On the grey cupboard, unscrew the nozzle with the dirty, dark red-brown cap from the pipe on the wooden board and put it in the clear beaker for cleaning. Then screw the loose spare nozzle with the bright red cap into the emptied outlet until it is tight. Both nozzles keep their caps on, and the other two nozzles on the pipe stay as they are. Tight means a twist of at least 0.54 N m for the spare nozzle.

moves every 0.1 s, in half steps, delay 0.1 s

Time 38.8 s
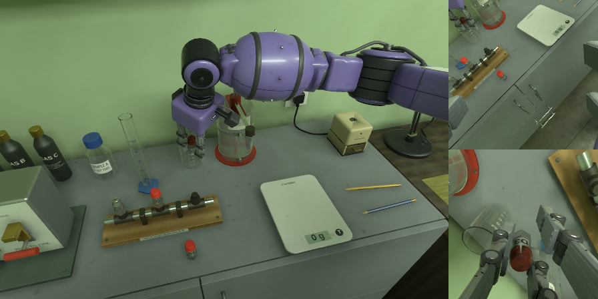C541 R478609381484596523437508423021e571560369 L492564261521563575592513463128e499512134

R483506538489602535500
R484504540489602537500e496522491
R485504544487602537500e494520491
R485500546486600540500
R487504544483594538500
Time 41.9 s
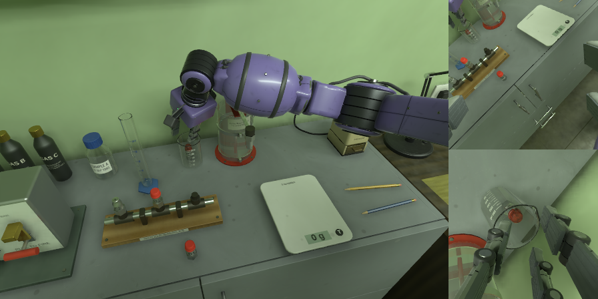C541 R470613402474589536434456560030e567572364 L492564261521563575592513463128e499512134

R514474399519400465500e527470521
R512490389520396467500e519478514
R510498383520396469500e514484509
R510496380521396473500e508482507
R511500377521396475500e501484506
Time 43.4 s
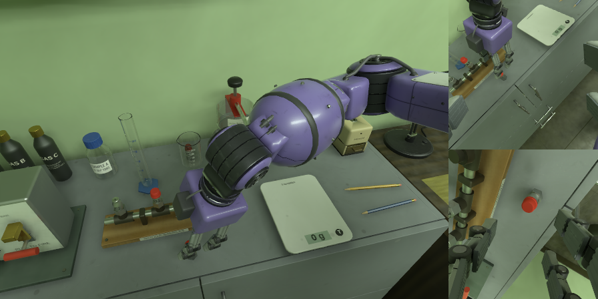C541 R480618324463592513542529414063e570564368 L492564261521563575592513463128e499512134

hold
hold
R494506501500490490475
R490516502502478479500
R486524501502464471500
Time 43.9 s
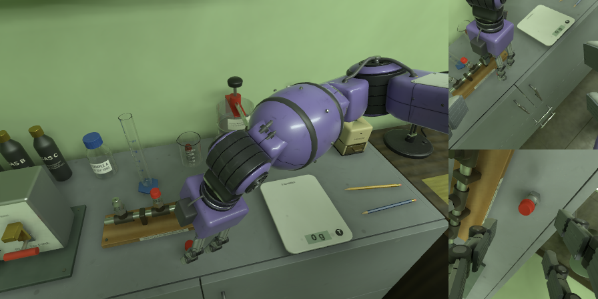C541 R480620324465593512548529417063e569563367 L493564261521563575592513463128e499512134

R482530502501456465500
R482530504499456467500
R486530503498458470500
R490530502495464477500
R490532502496472482500
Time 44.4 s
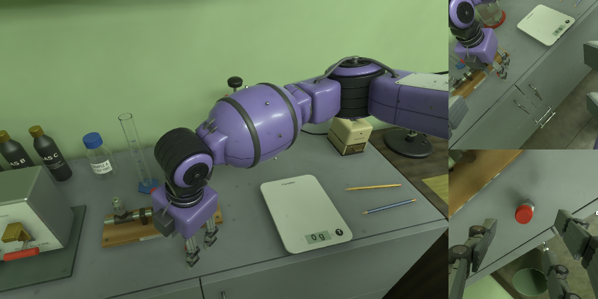C541 R476628324491600503582509443063e556561362 L492564261521563575592513463128e499512134

R495542503498484490500
R498548500
R502546500
R500536500
R500528502
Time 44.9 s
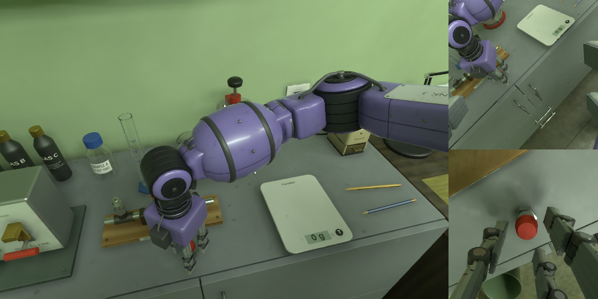C541 R475639325500600500589500454038e551566357 L492564261521563575592513463128e499512134

R500524500
R500512500500500500500
R500502500
hold
hold
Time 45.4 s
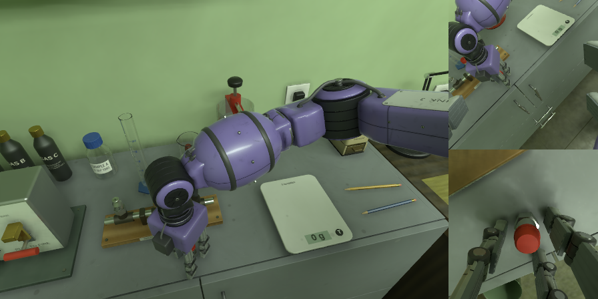C541 R475644325500600500589500454038e552569356 L492564261521563575592513463128e499512134

R500500500500500500461
hold
hold
hold
hold
hold
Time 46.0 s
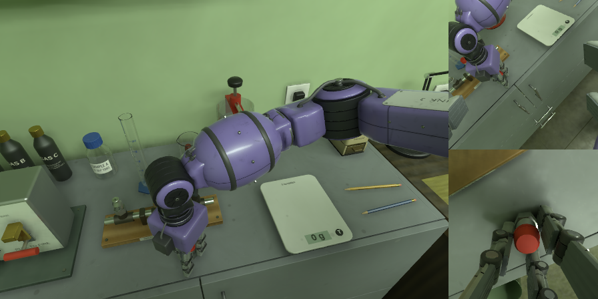C541 R475644325500600500589500454021e552569356 L492564261521563575592513463128e499512134

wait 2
R500476500500498500500e497480507
R500448500
R500418502500494500500
R502404508500490498500
R502408530500486498500
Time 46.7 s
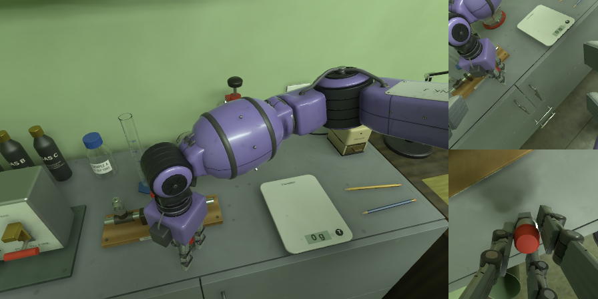C541 R475634325499600500590500457021e552563359 L492564261521563575592513463128e499512134

R503428554500484498500
R506458576500484500500
R506484587500484500500
R505500585500486500500
R505506574502488500500
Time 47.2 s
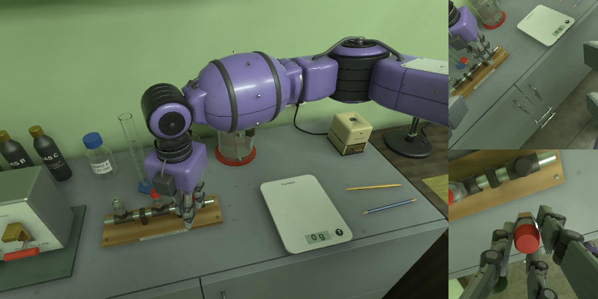C541 R476618341500600499595500470021e557553364 L492564261521563575592513463128e499512134

R505514552502492500500
R502518530502496502500
R499512515
R499504504500498500500
hold
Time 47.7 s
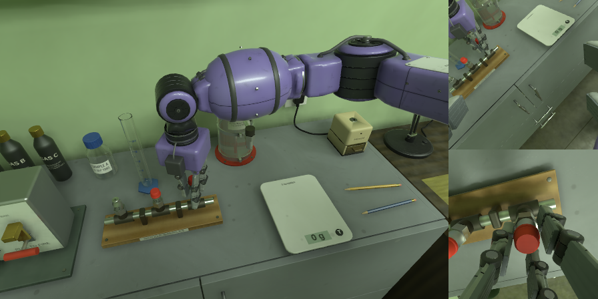C541 R477621353500600500597500477021e560554366 L492564261521563575592513463128e499512134

hold
R500504498
R500508498
R502508500
R500506500500498500500
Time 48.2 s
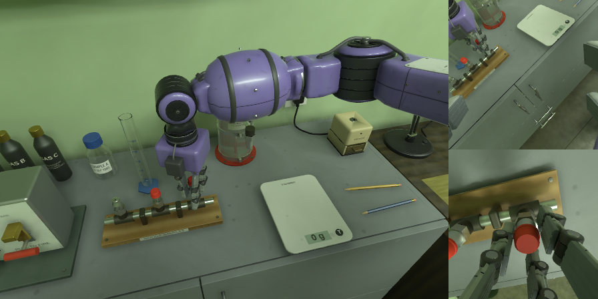C541 R477622353500600500597500477021e560554365 L492564261521563575592513463128e499512134

R502506500500484500500e500494502
R504506497500470500500
R504504499500464500500
R506502499500462500500
R506502501500462500500
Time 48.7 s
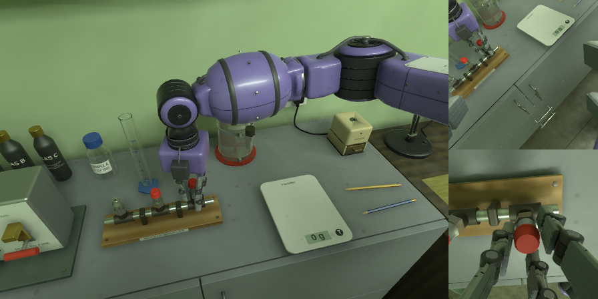C541 R477623353500600500600500496021e560554366 L492564261521563575592513463128e499512134

R505502503500462500500
R503502504500464500500
R500500502500464500500
R502498500500462500500
R504498499500462500500
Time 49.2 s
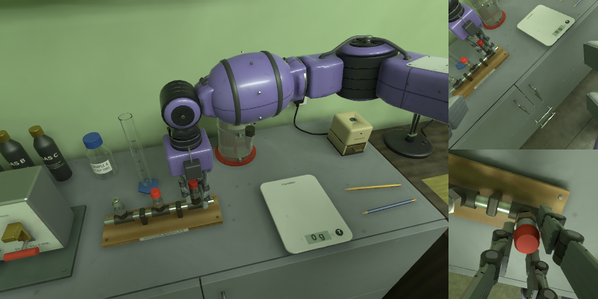C541 R478624353500600500595500532021e561554366 L492564261521563575592513463128e499512134

R506500501500464500500
R506500501500466500500
R502502502500478500500
hold
R498502500
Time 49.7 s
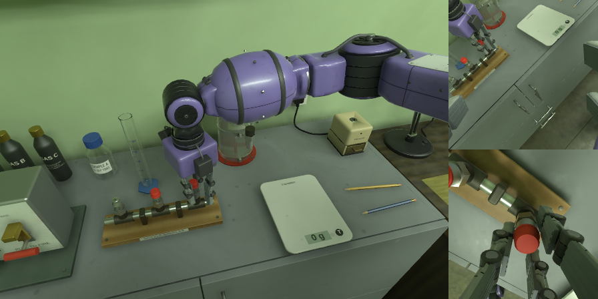C541 R479624353500600500580500560021e562554367 L492564261521563575592513463128e499512134

hold
hold
hold
R500502500
R500506500
R500508500
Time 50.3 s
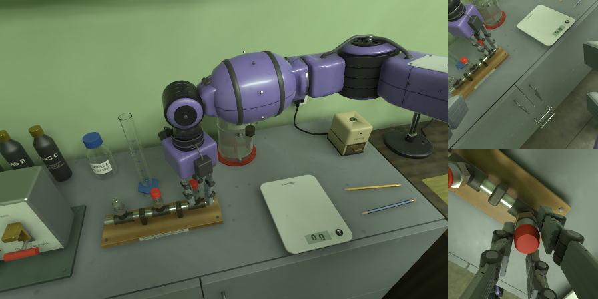C541 R479624353500600500580500560021e562554367 L492564261521563575592513463128e499512134

R500506500500504500500
R498504498500522500500e498496498
R495504497500544500500
R493504497500568500500
R491504498500588500500
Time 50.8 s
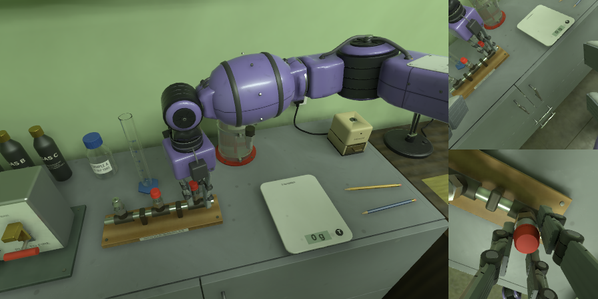C541 R479625353500600500592500539021e561554366 L493564261521563575592513463128e499512134

R490504500500600500500
R488504502500604500500
R489504504500604500500e493504495
R491504506500604502500e493502497
R491504508500604500500
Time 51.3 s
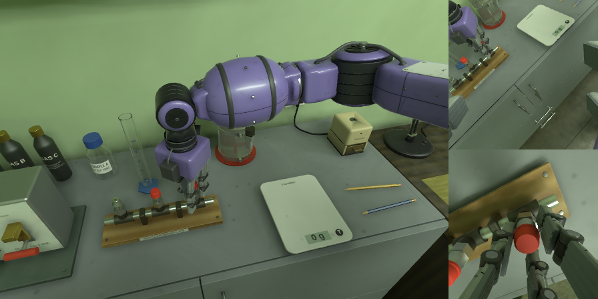C541 R476625353500600500585500448021e559556365 L492564261521563575592513463128e499512134

R494502509500606500500
R496502511500606502500
R499502513500604500500
R500502512500604500500e502504500
R504502511502606500500e505502503
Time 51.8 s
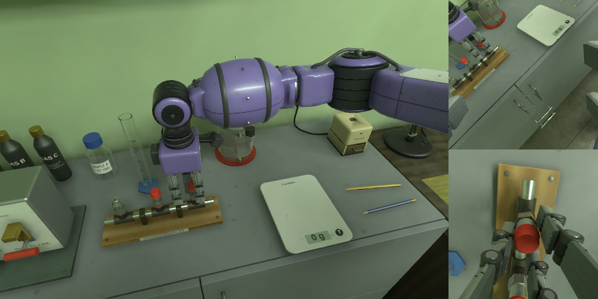C541 R474625356500600500502500400021e558559363 L492564261521563575592513463128e499512134

R506502511500604500500e507508503
R508502509500604500500e509510502
R510502508500604500500e509508502
R511502506500604500500
R513502503500604500500
